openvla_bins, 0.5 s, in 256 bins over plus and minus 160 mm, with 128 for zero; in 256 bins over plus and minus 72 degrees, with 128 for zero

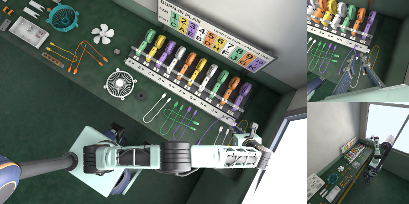R 400 138 1034, 3 -22 97, 100 -7 -5, 15. Base. Camera 1232, -1 -20 -98

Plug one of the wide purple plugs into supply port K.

133 101 197 142 128 178 0 128 128 128
